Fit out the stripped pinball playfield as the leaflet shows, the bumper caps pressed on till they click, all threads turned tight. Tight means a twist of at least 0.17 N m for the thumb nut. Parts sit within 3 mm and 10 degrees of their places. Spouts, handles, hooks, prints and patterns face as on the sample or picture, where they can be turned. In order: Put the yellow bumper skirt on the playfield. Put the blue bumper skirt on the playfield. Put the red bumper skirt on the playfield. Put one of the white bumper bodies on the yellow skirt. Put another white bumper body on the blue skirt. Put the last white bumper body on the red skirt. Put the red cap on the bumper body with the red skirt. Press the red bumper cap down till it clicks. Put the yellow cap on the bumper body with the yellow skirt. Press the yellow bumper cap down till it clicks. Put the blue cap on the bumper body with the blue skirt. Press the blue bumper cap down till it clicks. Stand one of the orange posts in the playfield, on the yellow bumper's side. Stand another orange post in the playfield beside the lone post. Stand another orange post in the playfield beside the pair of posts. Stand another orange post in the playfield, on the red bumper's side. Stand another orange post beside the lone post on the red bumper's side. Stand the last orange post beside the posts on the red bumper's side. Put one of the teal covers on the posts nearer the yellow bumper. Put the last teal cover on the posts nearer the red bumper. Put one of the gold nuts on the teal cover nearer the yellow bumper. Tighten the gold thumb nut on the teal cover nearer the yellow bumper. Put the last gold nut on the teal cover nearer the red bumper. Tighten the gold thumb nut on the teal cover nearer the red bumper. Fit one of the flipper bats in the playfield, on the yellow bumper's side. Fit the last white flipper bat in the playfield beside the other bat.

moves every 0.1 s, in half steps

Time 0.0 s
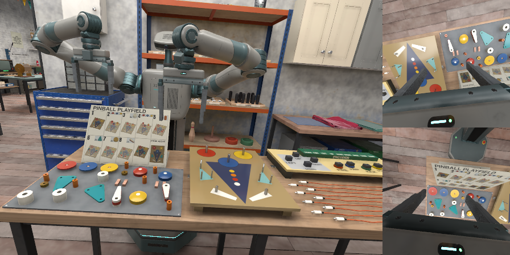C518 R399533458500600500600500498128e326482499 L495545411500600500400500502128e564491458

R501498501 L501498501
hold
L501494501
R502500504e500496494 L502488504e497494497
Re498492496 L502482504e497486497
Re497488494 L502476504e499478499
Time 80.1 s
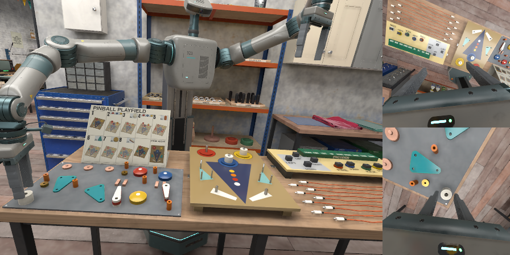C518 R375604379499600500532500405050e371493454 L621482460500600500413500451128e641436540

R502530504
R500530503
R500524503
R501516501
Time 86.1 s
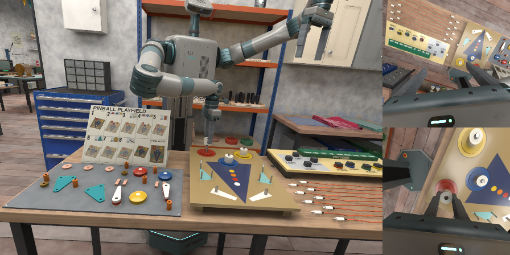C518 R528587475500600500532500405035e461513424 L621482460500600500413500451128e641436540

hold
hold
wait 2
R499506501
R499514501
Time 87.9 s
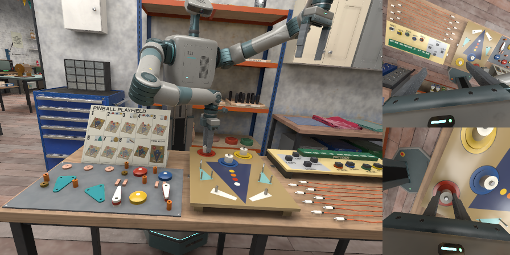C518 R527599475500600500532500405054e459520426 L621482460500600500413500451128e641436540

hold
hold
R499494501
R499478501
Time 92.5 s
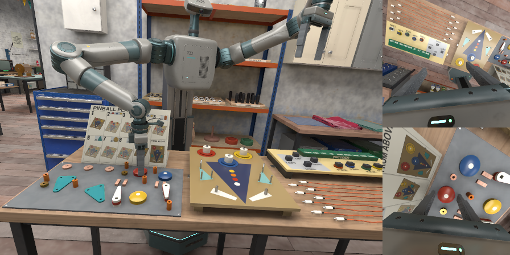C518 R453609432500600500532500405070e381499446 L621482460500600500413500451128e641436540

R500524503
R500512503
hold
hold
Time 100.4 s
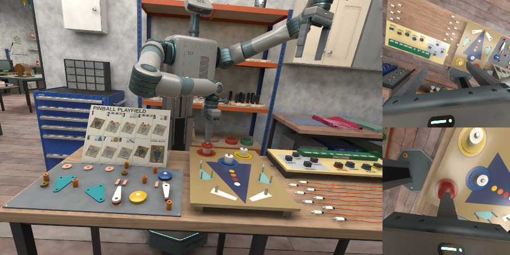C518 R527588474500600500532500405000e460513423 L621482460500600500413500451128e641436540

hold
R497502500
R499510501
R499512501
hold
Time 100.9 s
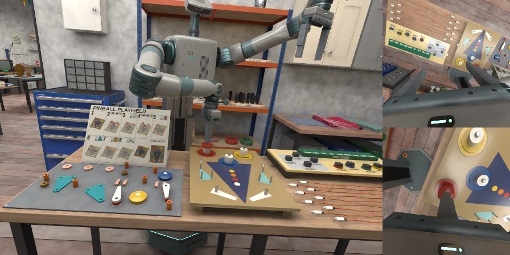C518 R527589474500600500532500405000e460514424 L621482460500600500413500451128e641436540

R499504501
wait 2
R499514501
R499522501
R499532501
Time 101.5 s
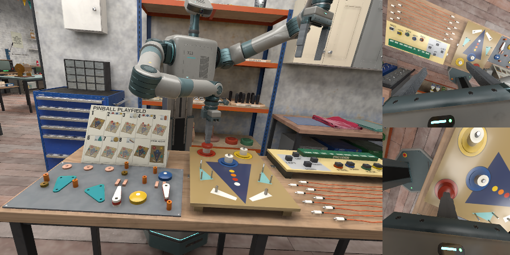C518 R528589474500600500532500405000e460514424 L621482460500600500413500451128e641436540

R499538501
R499538501
hold
R499528501
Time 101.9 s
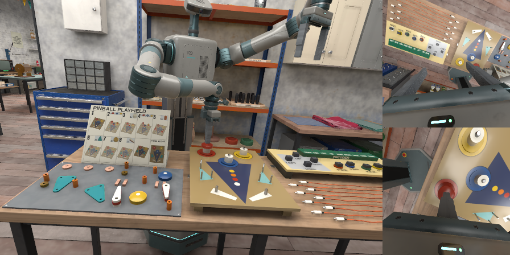C518 R527589474500600500533499405000e460514424 L620482461500600500413500451128e641436540

R499518501
R499512501
R499506501
R499504501
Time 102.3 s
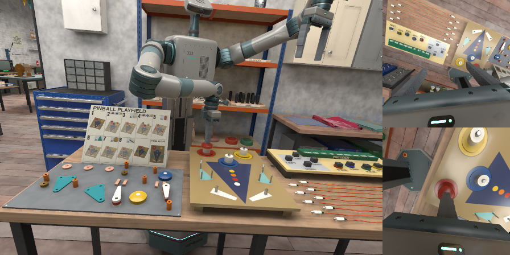C518 R527589474500600500532500405000e460514424 L621482460500600500413500451128e641436540

L497496503
hold
hold
hold
hold
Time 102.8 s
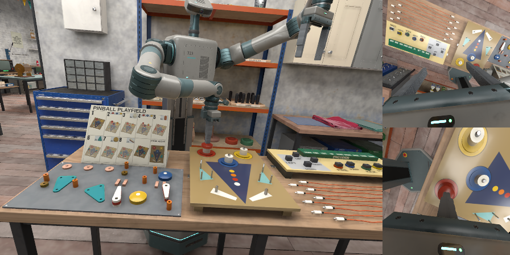C518 R527589474500600500532500405000e460514424 L621482460500600500413500451128e641436540

R491494492500500500540
R482484481500500500540
R461478454500500500540
R443478432500500500531e412460487
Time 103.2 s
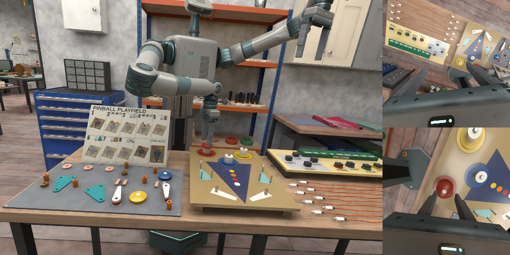C518 R525587470500600500532500405069e457513423 L621482460500600500413500451128e641436540

R426486412e385458490
R417490401e374456496
R413494394e367460504
R411496390e369462511
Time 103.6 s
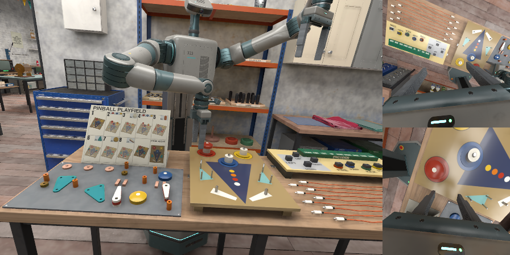C518 R514586457500600500533500405071e438506422 L621482460500600500413500451128e641436540

R408498387e373464518
R407498386e379466523
R407498386e387466527
R407498386
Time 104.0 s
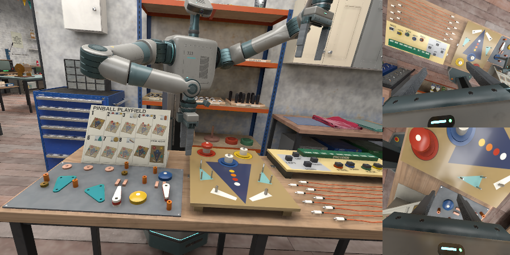C518 R498586437500600501533501405071e419501425 L621482460500600500413500451128e641436540

R407498386
R405498384
R405498384
R407500386
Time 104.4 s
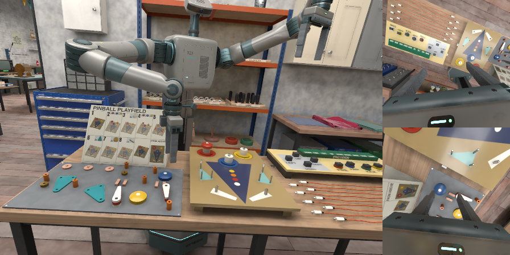C518 R484586419500600501533501405071e404497430 L621482460500600500413500451128e641436540

R410504388
R414508392e465488517
R419516399
R423526406
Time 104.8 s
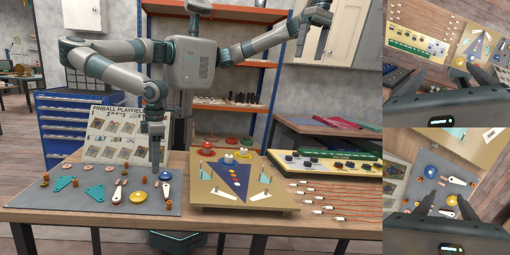C518 R471587402500600501533501405071e397495433 L621482460500600500413500451128e641436540

R434540421
R444552433
R461560454
R473562470
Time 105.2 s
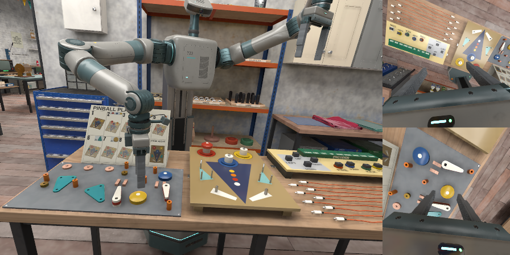C518 R463596391500600501532501405071e396497434 L621482460500600500413500451128e641436540

R487556485
R494544495
R500528500
R499514501
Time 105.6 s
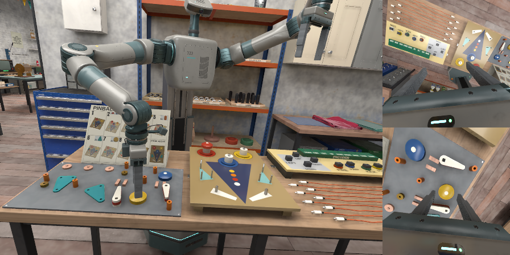C518 R462602390500600501532501405071e397500434 L621482460500600500413500451128e641436540

hold
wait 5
R503498503
hold
hold
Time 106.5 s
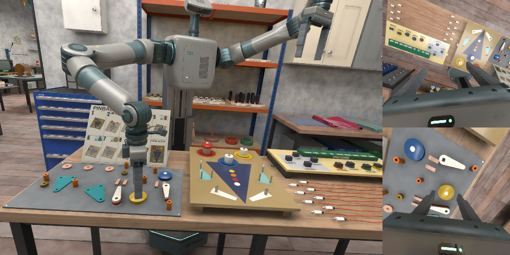C518 R462603390500600500532500405071e398501434 L621482460500600500413500451128e641436540

R502496504
hold
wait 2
R500514503
R500530503
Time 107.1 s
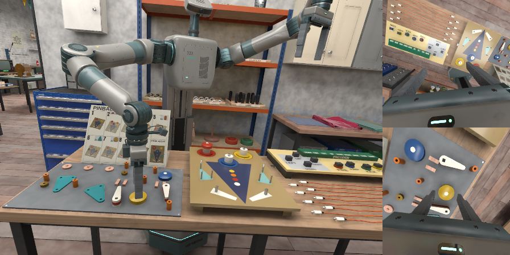C518 R462603390500600500532500405071e398501434 L621482460500600500413500451128e641436540

R500544503
R500544503
R501534501499500499500
R500522503
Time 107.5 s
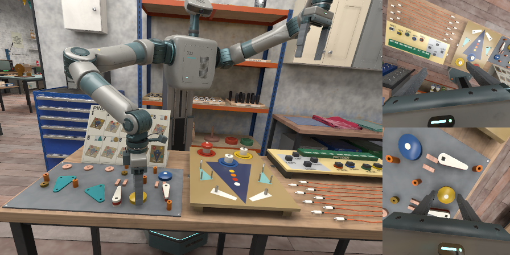C518 R462610390500600500533501405071e400504433 L621482460500600500413500451128e641436540

R500510503
R500504503
hold
hold
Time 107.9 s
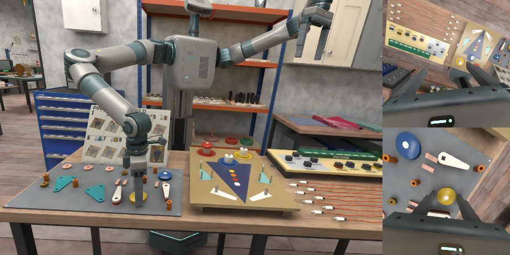C518 R462612390500600500533500405071e400505434 L621482460500600500413500451128e641436540

hold
R501498501500500500460
R500498503500500500460
R500496503500500500460
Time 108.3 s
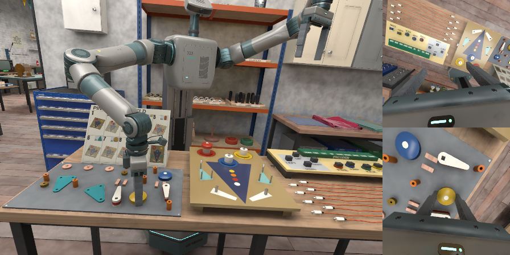C518 R462612390500600500533500405057e400505434 L621482460500600500413500451128e641436540

R500496503500500500490
R500494503500500500490
R501478501500500500490e501484496
R503456503
R509426508
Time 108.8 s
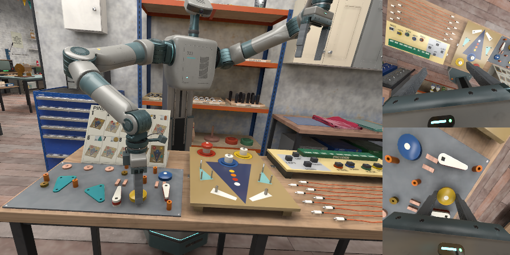C518 R462609390500600500532500405057e399503433 L621482460500600500413500451128e641436540

R518406516
R534396528
R552400541
R571414556
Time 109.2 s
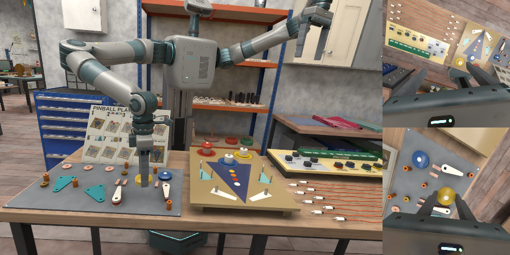C518 R466596393500600500532500405057e397497433 L620482460500600500413500451128e641436540

R588428566
R601446576
R610462584e569498465
R616476589e579504464
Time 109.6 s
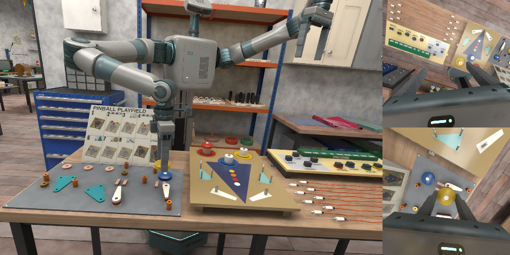C518 R483586405500600500532500405057e403495430 L621482460500600500413500451128e641436540

R619486592e594510461
R624494593500500500500e601516462
R625496594e610522465
R624498596e619520467
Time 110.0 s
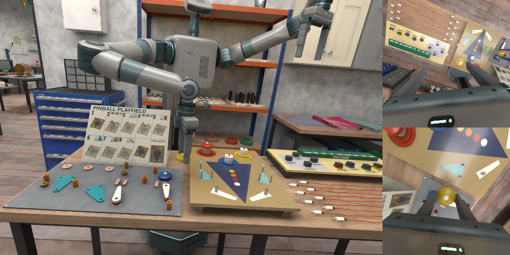C518 R502585419500600500532500405057e417497425 L621482460500600500413500451128e641436540

R624498596
R622498594
R622498594
R624498596
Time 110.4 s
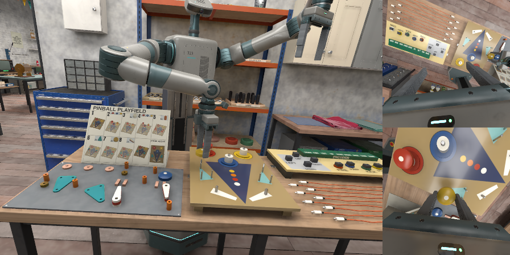C518 R518585432500600500532500405057e436500421 L621482460500600500413500451128e641436540

R624498596
R625498594
R624498593e646520511
R624498593e648514518
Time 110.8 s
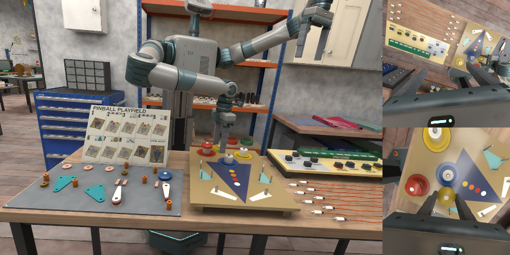C518 R540585448499600500532500405057e458504421 L621482460500600500413500451128e641436540

R621498593
R619498592
R616498589
R612500585
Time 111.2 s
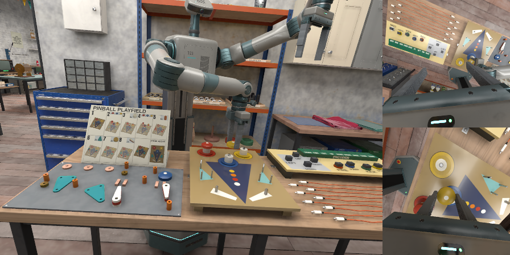C518 R556585461499600500532500405057e480506425 L621482460500600500413500451128e641436540

R603502580
R593506573
R578512563
R555518544
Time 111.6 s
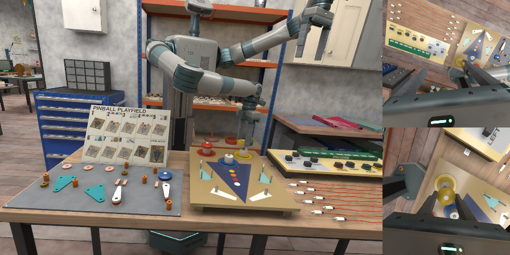C518 R573586473499600500532500405057e497509433 L621482460500600500413500451128e641436540

R531524525
R512520511
R502514504
hold
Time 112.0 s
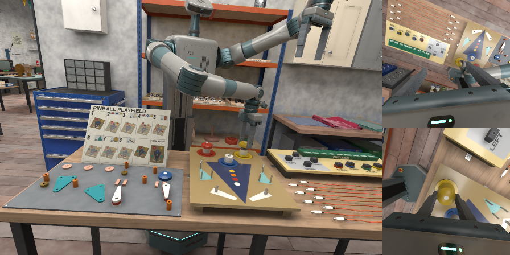C518 R576590475500600500532500405057e501511436 L621482460500600500413500451128e641436540

hold
hold
hold
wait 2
R494498497
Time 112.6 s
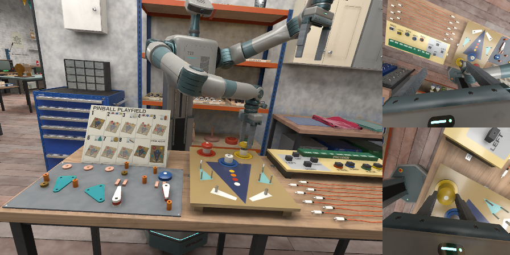C518 R576590475500600500532500405057e501511436 L621482460500600500413500451128e641436540

hold
hold
hold
hold
R496504502
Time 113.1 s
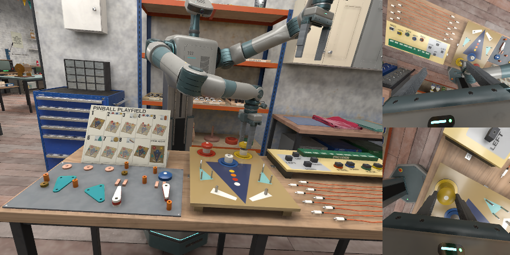C518 R575590475500600500532500405057e501511436 L621482460500600500413500451128e641436540

R496508502
R496514502
R496514502
R496514502
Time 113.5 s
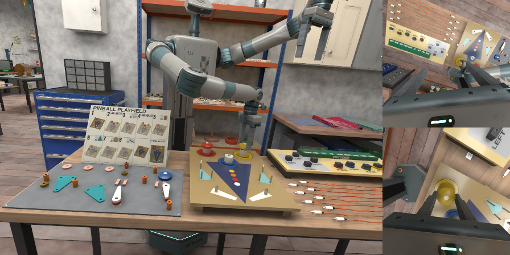C518 R575592475500600500532500405057e501512436 L621482460500600500413500451128e641436540

R497514503
hold
hold
hold
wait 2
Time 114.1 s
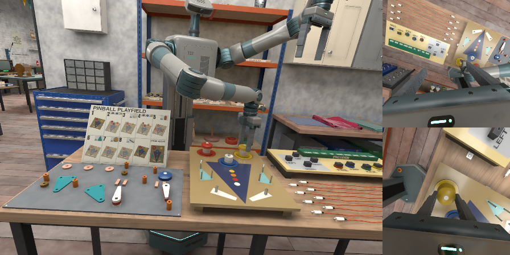C518 R575594475500600500532500405057e501513436 L621482460500600500413500451128e641436540

R497500500500500500513
hold
hold
hold
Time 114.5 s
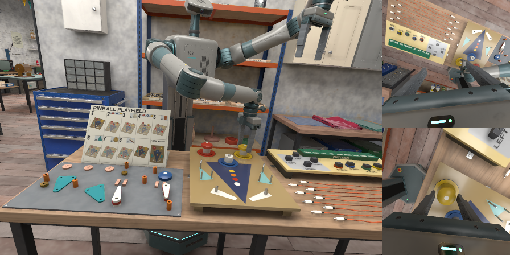C518 R575594475500600500532500405070e501514436 L621482460500600500413500451128e641436540

R497496500
R497484500
R497472500
R497464500
R496464502
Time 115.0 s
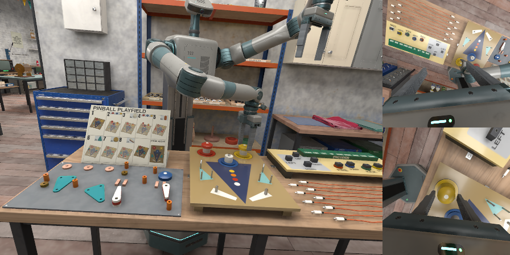C518 R575591475500600500532500405070e501512436 L621482460500600500413500451128e641436540

R496472502
hold
hold
R499496501
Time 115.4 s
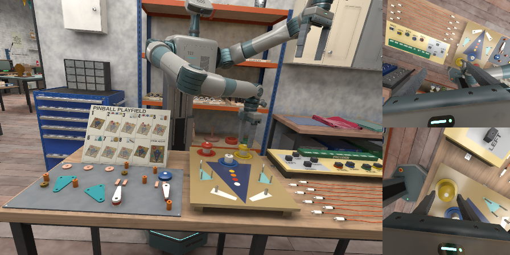C518 R575588475500600500532500405070e501510435 L621482460500600500413500451128e641436540

hold
hold
hold
R497498500500500500460
R497498500500500500460
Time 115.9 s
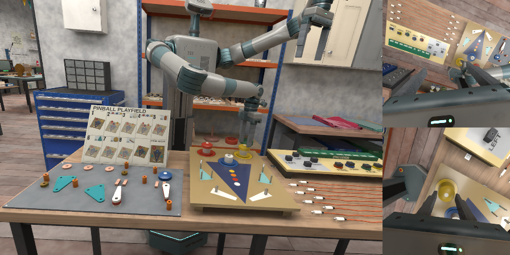C518 R575588475500600500532500405042e501510435 L621482460500600500413500451128e641436540

R497498500500500500460
R497498500500500500470
hold
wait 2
R497506503
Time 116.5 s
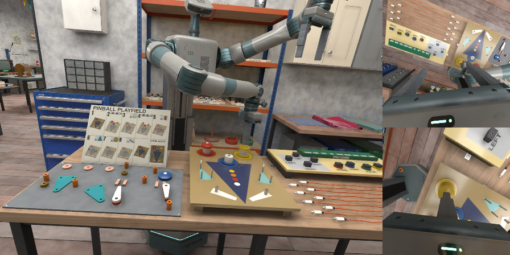C518 R575588475500600500532500405000e501510435 L621482460500600500413500451128e641436540

R499514501
R499522501
R499526501
R497532500
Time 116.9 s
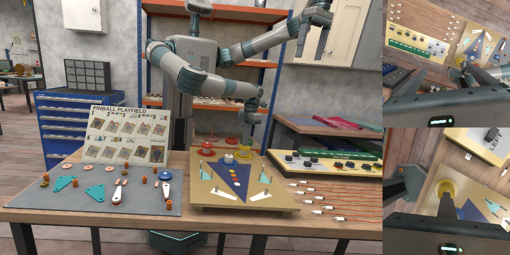C518 R575589475500600500532500405000e501511436 L621482460500600500413500451128e641436540

R497538500
R497538500
hold
R497528500
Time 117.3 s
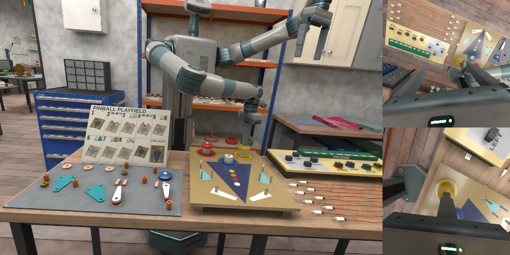C518 R575589475500600499532499405000e501511436 L620482461500600500413500451128e641436540

R497518500
R497512500
R497506500
R497504500
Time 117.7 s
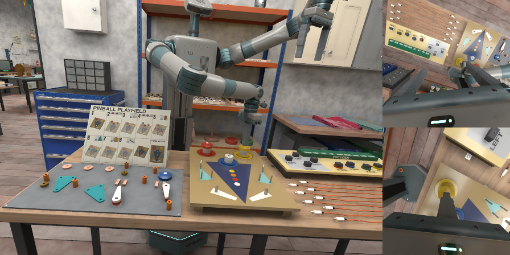C518 R575589475499600500532500405000e501511436 L621482460500600500413500451128e641436540

hold
hold
hold
hold
R487494496500504500540
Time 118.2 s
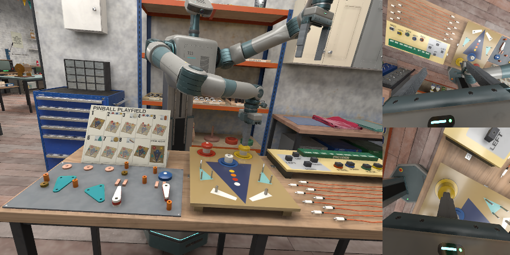C518 R575589475500600500532500405000e501511436 L621482460500600500413500451128e641436540

R473484489500510500540
R445478474500520500540
R419478462500530500531
R394484450500538500500
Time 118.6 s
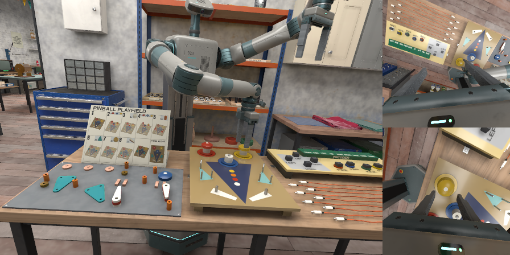C518 R571587473500600500527500404069e495510432 L621482460500600500413500451128e641436540

R381490444500542500500
R374494440500544500500
R372496438500546500500
R368498437500548500500e358494469
